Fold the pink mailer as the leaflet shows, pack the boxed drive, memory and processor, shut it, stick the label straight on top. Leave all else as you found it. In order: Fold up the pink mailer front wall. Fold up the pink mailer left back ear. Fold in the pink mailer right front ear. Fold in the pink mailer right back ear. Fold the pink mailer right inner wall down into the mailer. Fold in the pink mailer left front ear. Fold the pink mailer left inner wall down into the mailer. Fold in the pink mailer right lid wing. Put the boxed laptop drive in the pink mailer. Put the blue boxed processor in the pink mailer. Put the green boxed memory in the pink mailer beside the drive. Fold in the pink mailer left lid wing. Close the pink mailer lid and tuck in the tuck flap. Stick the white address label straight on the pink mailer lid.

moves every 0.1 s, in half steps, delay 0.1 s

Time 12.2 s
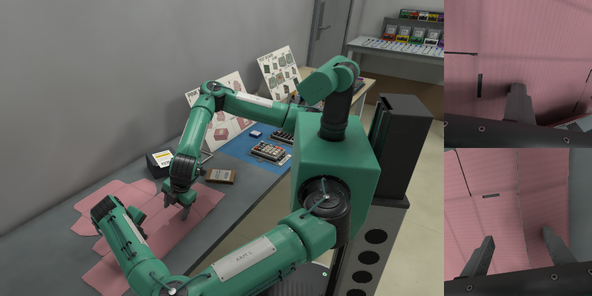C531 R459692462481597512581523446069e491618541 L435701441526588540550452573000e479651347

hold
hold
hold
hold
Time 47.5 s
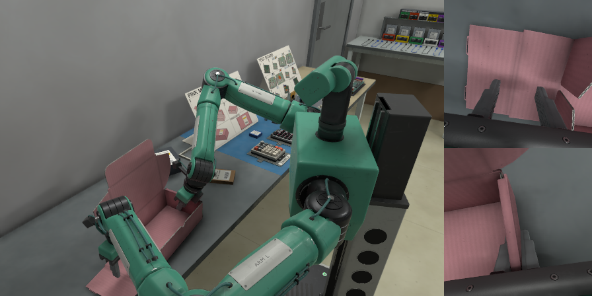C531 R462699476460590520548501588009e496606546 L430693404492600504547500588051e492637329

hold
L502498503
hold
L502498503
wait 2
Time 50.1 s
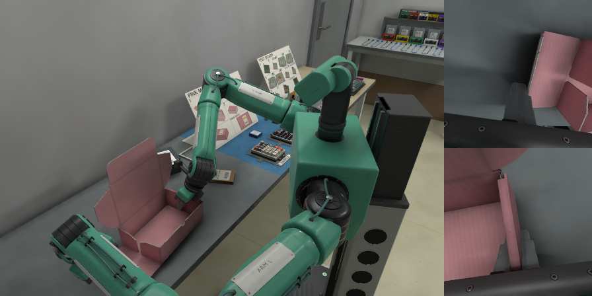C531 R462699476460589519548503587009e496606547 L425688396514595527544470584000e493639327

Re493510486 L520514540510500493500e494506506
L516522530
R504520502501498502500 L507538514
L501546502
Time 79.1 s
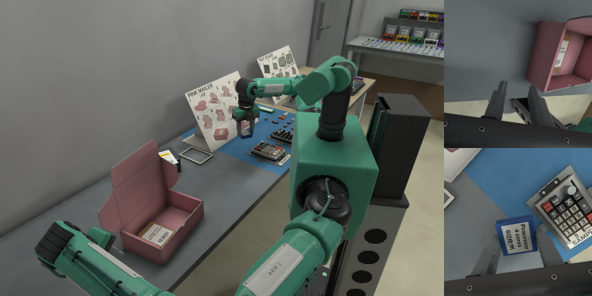C531 R526672565500600500593500538049e598637620 L431673393525584548538446575030e499636322

R466500395498518501500
R466500395498518501500
R467500394500520500500
R466500395498520501500e360478457
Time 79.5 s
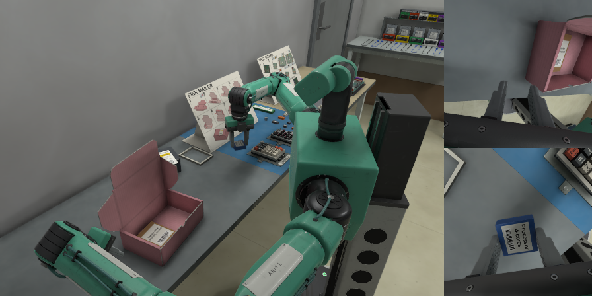C531 R517672539501600500598499522049e567633618 L431673393525584548538446575030e499636322

R466500395498520501500
R467500397499520503500
R466498395499518503500
R465498398500518500500e388478416
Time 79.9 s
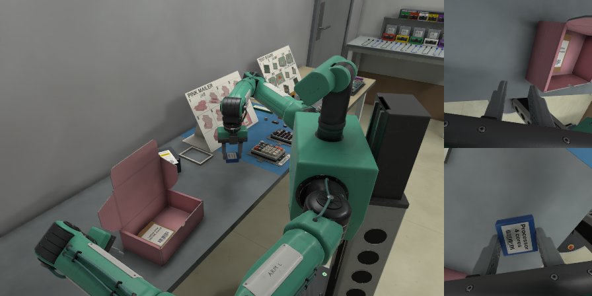C531 R510673518500600500600500508049e536629606 L431673393525584549538446575030e499636322

R465500398500520500500
R468500399498520501500
R467500397498518501500
R465500398498518501500
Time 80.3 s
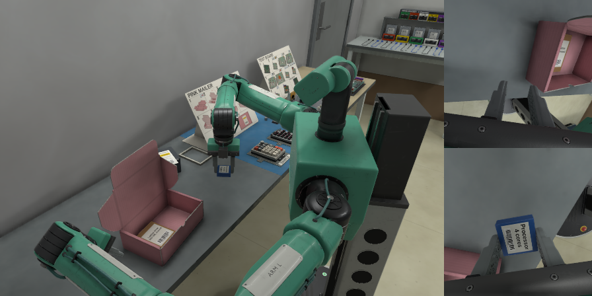C531 R501673493501600501600499492049e513625586 L431673393525584549538446575030e499636322

R465500398498520501500e438486402
R457500404498520501500
R445502412499518503500
R427506431499518503500
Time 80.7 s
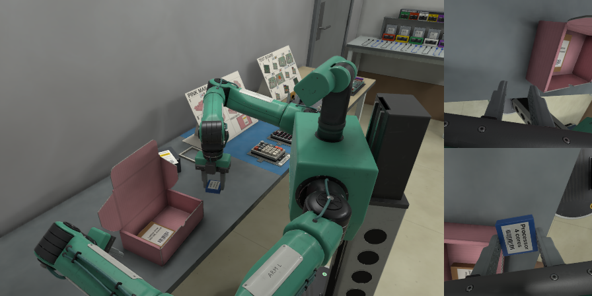C531 R492673470501600501597499478049e498622564 L431673393525584549538446575030e499636322

R410508449498520501500
R411508471498520501500
R417508488498520501500
R433506497499518503500
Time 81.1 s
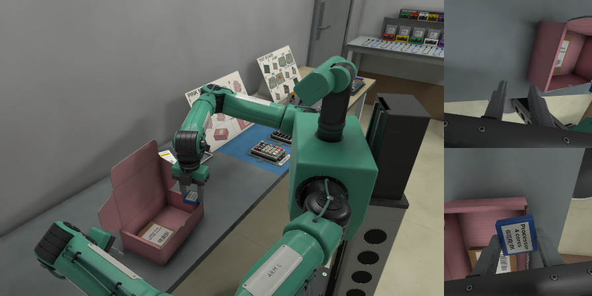C531 R474675459501600501593499463049e493623550 L431673393525584549538446575030e499636322

R450504500499518503500
R471500500498512501500
hold
hold
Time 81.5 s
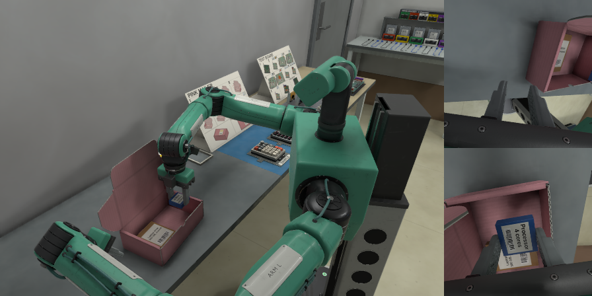C531 R464676459501600500589499454049e491624547 L431673393525584549538445575030e500636322

hold
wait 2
R502498503
hold
R502498503
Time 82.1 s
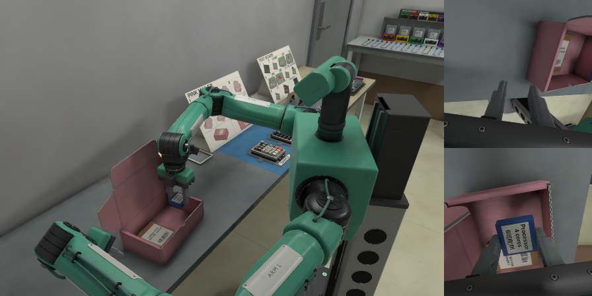C531 R464676459500600500589500454049e491624547 L431673393525584549538445575030e500636322

hold
hold
R503524501
R503552501
R501572502
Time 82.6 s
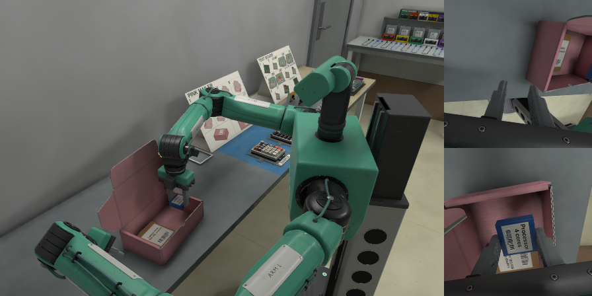C531 R464678459500600500589500454049e491625548 L432673393525584549538445575030e499636322

R501580502
R504572502
R504554502
R503534501
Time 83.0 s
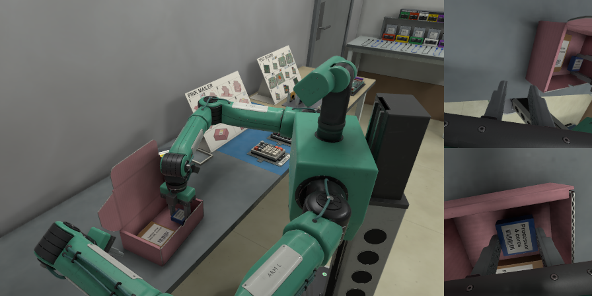C531 R464696459500600500589500454049e491634548 L431673393525584549538445575030e499636322

R503520501
R501508502
hold
hold
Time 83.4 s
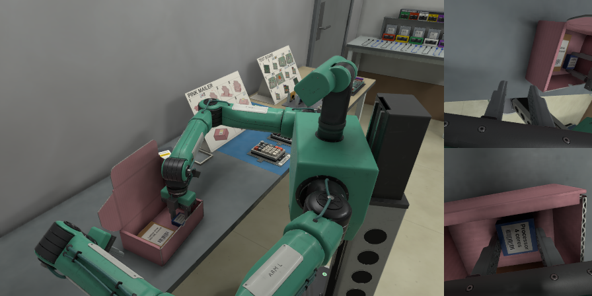C531 R464700459500600500589500454049e490637548 L432673393525584549538446575030e499636322

hold
R501498502500500500500
hold
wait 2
R501498502500500500514
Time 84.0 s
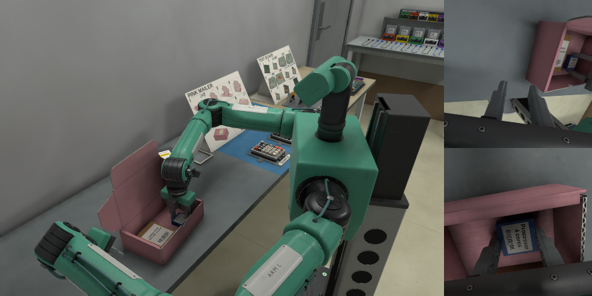C531 R464699459500600500589500454049e490637548 L431673393525584549538445575030e499636322

hold
hold
hold
hold
R503484501
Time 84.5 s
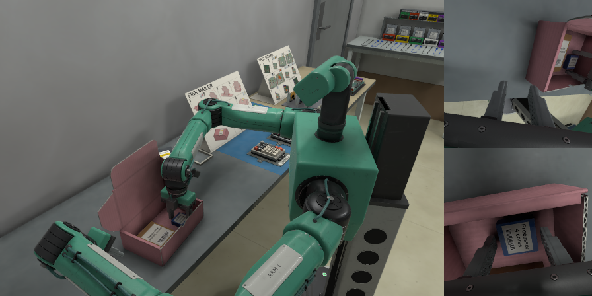C531 R464700459500600500589500454063e490637548 L431673393525584549538445575030e499636322

R503464501501500502500
R503440501
R504420502
R519412504500504500500
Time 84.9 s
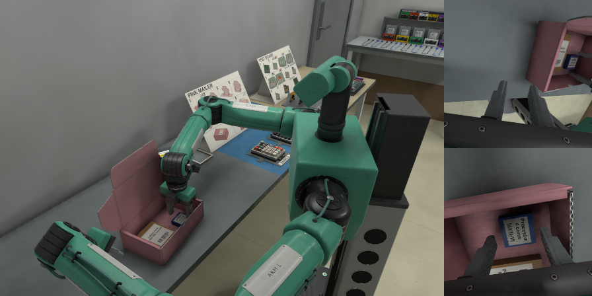C531 R464692459500600500589500454063e491633548 L431673393525584549538445575030e500636322

R542412508500510500500
R569436513500514500500
R591466521500516500500
R598486538500518500500
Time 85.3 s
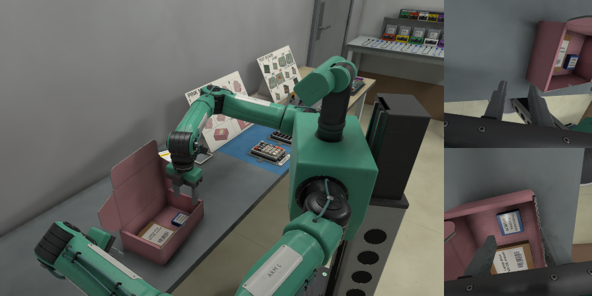C531 R470676460499600500586500449063e493623551 L431673393525584549538445575030e499636322

R592494554499520498500
R576498574501520497500
R563500590502518499500
R550500599500518500500e556498597
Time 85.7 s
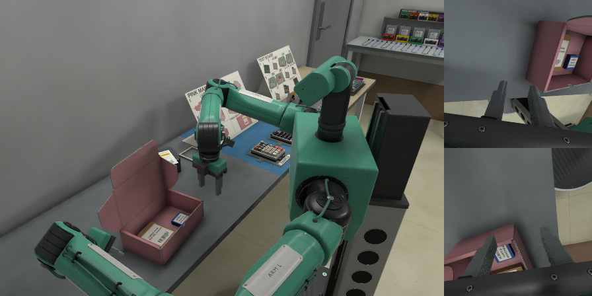C531 R492673471500600500577500436063e498621564 L431673393525584549538445575030e499636322

R542500602499520498500
R541500603501520497500
R539502604502518499500
R539502604502518499500
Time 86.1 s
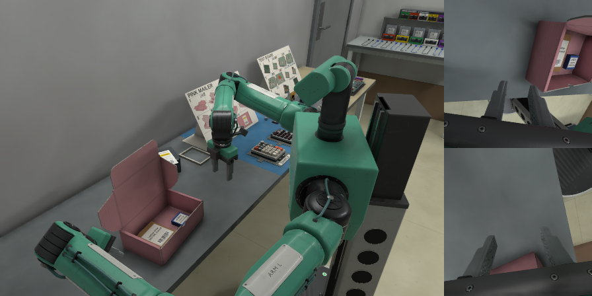C531 R501673490500600499569500427063e512622585 L431673393525584549538445575030e499636322

R541500603502520499500
R539500601500520500500e611514582
R539500601500518500500e621516575
R541500603502518499500e627520566
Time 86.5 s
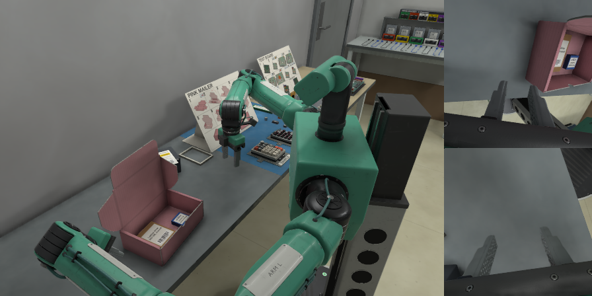C531 R509673513500600500557500418063e535625605 L431673393525584549538445575030e500636322

R539500601502518499500e632524556
R537500601500518500500e638526544
R538498602500520500500
R539498601502520499500
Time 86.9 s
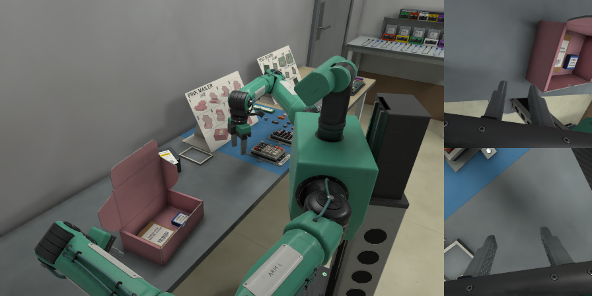C531 R519674538500600499544500410063e565630618 L431673393525584549538445575030e499637322

R538500600502518499500
R538500600502518499500
R539500601503518501500
R539500601503518501500
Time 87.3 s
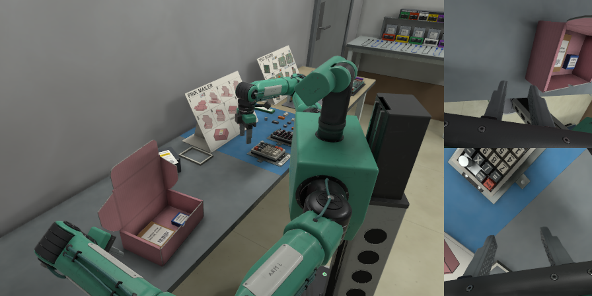C531 R527674561500600499530499405063e596637620 L431673393525584549538445575030e499637322

R537500601500520500500
R537500598500518500500e583524473
R538498600502518499500
R538498600502518499500
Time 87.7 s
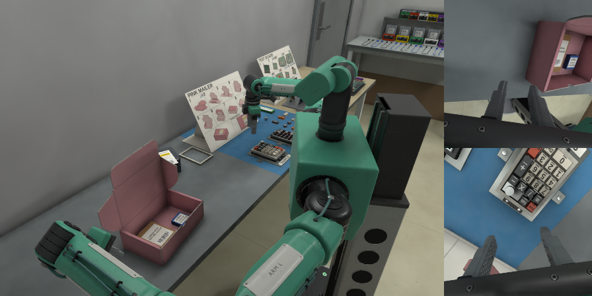C531 R535674580500600499517499402063e620642615 L432673393525584549538446575030e499637322

R537500601502518499500e561496476
R537500601501520502500e553476474
R536500599501520502500e548468478
R538500600502518499500e535466481 Le498502501
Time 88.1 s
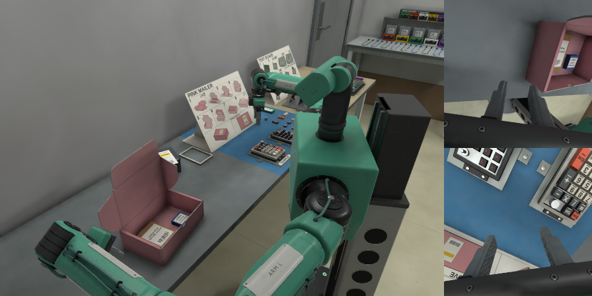C531 R544674605500600499501499400063e634642608 L431673393525584549538446575030e499636322

R538500600502518499500
R537498601503518501500
R536500599503518501500
R532500601500520500500e497502502
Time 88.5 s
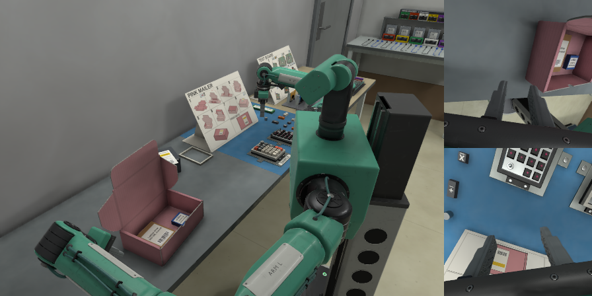C531 R553674628500600500487500401063e641637605 L431673393525584549538446575030e499637322

R528502602500520500500e487504509
R520506605502518499500e472498516
R513506605503518501500e464498522 Le497496502
R507508606503518501500
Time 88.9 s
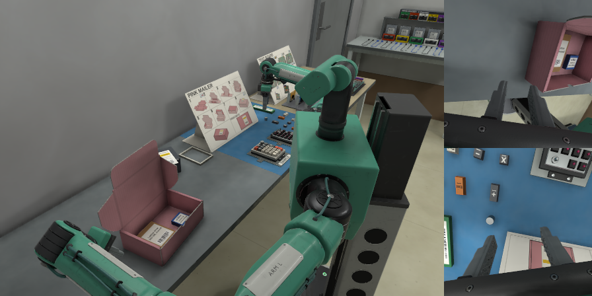C531 R559675651500600499473499404063e638636606 L432673393525584549538446575030e499637322

R502508603503518501500
R501510605502520499500
R498510605500518500500e426506530
R497516603503518501500 Le497500502
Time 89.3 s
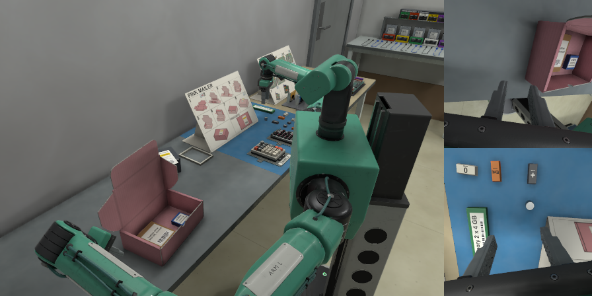C531 R561677674500600499459499409063e628636612 L432673393525584548538446575030e499637322

R498520598503518501500e415506528
R498530572503516501500e432510521
R497546546502514499500
R497544521502508499500
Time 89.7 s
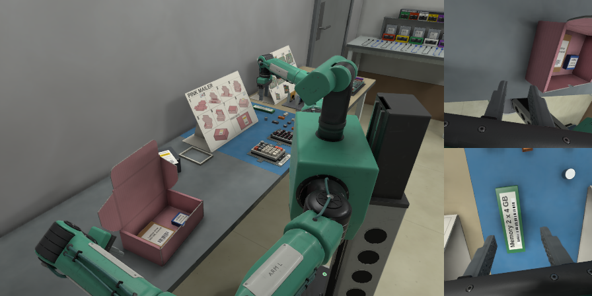C531 R562683695500600499447499415063e612637617 L432673393525584548538446575030e499637322

R498536504
R498520497
hold
hold
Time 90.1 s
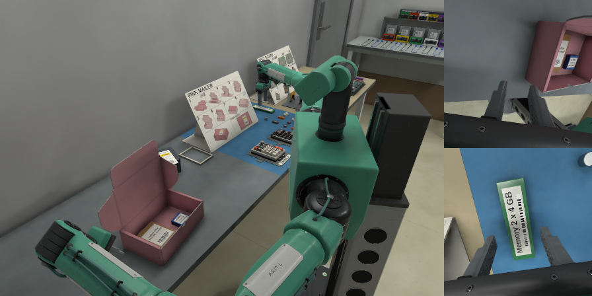C531 R562691698500600500444500417063e609638618 L432673393525584548538446575030e499637322

hold
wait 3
R499496496
hold
hold
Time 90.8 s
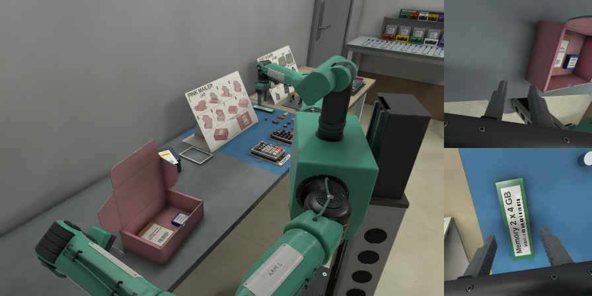C531 R561691697500600500444500417063e609638618 L432673393525584548538446575030e499637322

R508510490500500500486
R512522485500502500500
R510528491
R504530495
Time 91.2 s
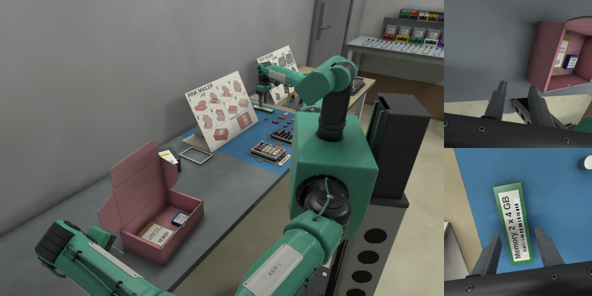C531 R562694696500600500444500417049e611637617 L431673393525584548538446575030e499637322

R501528497
R501520497
R503508498
R502500499
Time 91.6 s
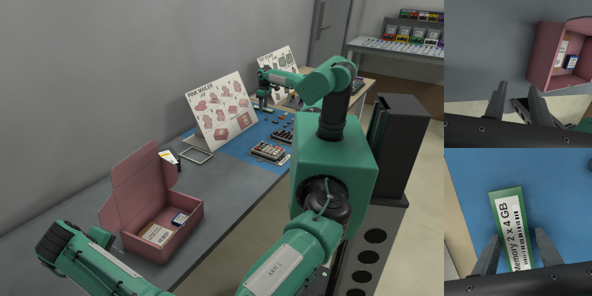C531 R563700696500600500443500418049e611637617 L431673393525584548538446575030e499637322

hold
hold
R501496497501500502497
hold
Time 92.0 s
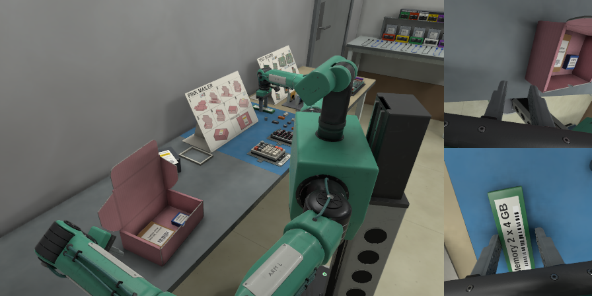C531 R563701696500600500443500418049e611637617 L432673393525584548538446575030e499637322

R502498499500500500497
R502498499
R501498497500500500497
R503496498
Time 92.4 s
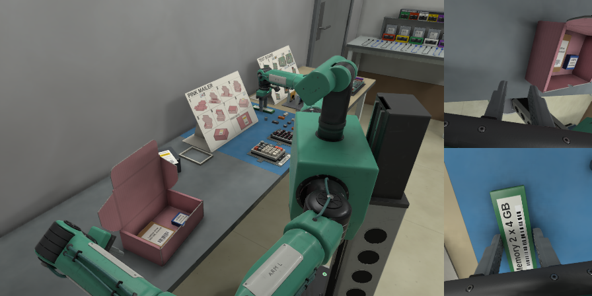C531 R563701696500600500443500418041e611637617 L431673393525584548538446575030e499637322

R503496498500500500497
hold
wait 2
R501492497
R501474497
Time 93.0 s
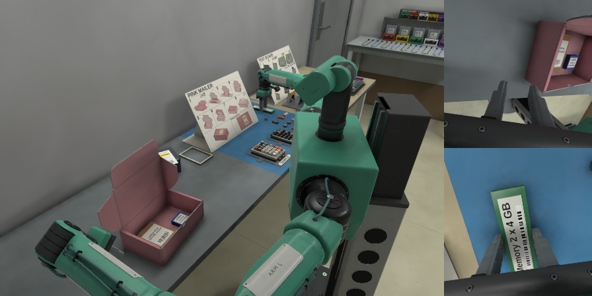C531 R563701696500600500443500418040e612637617 L432673393525584548538446575030e499637322

R502452499
R502428496500496500500
R503412486500492500500
R506412459500486500500e533500492
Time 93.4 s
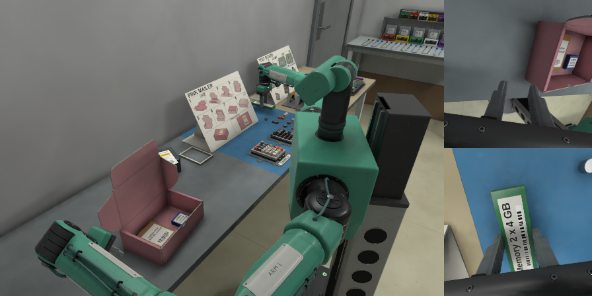C531 R563694696500600500444500417040e612637617 L432673393525584548538446575030e499637322

R512424432500482500500
R516444409500480500500
R514462396500480500500
R504476388500480500500e571500466
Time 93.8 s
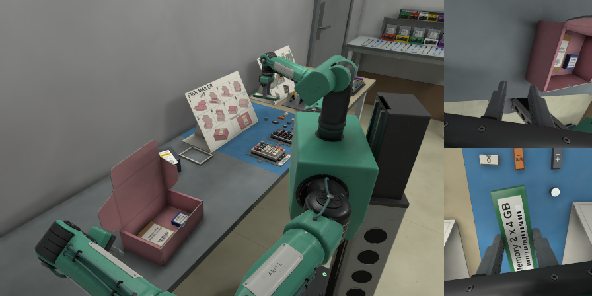C531 R565675682500600500455500411040e624636613 L432673393525584548538446575030e499637322

R493484386498480501500e553508474 Le497496502
R480492388497480499500e540504478
R468498389497480499500e529482483
R462500390497480499500e517480489
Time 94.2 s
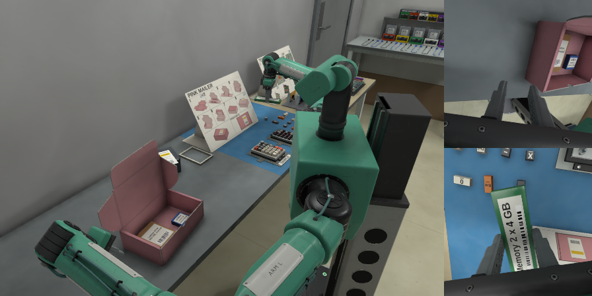C531 R563672658500600501469501405040e638636606 L432673393525584549538446575030e499637322

R459500393498480501500e507492496
R457502394498480501500
R456500395497480499500
R457502394497478499500
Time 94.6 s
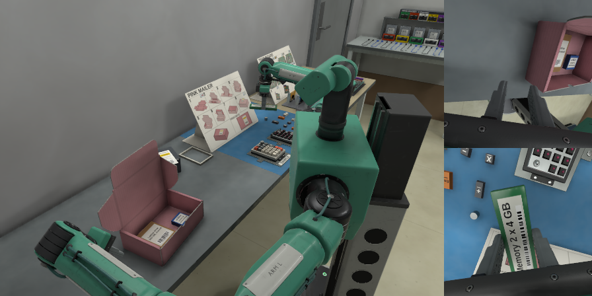C531 R555672638500600501482501402040e640633605 L431673393525584549538446575030e499637322

R456502392498478501500e474506515
R457502394498480501500e467512520
R457502394497480499500e456508525
R457502394497480499500e444504528
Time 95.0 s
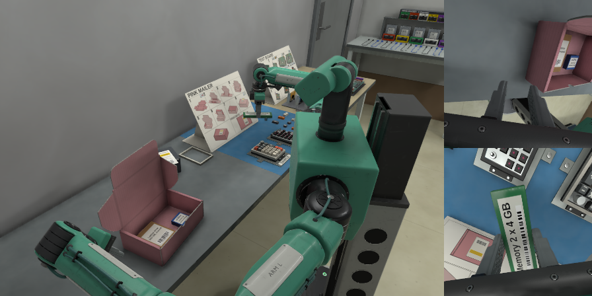C531 R544672612500600501500501400040e635634608 L432673393525584549538446575030e499637322

R457502394497480499500e434506530
R457500394498480501500e426504530
R459502393498480501500e415508531
R459502393498480501500
